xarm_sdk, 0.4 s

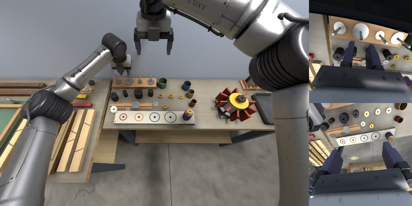R 588 2 1199, 0 0 -100, 0 -100 0, 94. L 682 164 996, 17 1 -99, 0 -100 -1, 29. Base. Head 0 61. Camera 226 0 1453, 49 0 -87, 0 -100 0
right.set_servo_cartesian([588.4, 2.3, 1198.6, 180.0, 0.0, 0.0])
right.set_gripper_position(850)
left.set_servo_cartesian([682.4, 163.6, 996.3, -179.6, -9.9, -0.3])
left.set_gripper_position(266)
base.move(0.0, 0.0, 0.0)
head.move(0.0, 60.8)

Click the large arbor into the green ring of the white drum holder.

right.set_servo_cartesian([588.4, 2.2, 1198.6, 180.0, 0.0, 0.0])
left.set_servo_cartesian([691.3, 163.3, 982.4, -179.6, -9.9, -0.3])
left.set_gripper_position(180)
base.move(0.0, -0.1, 0.0)
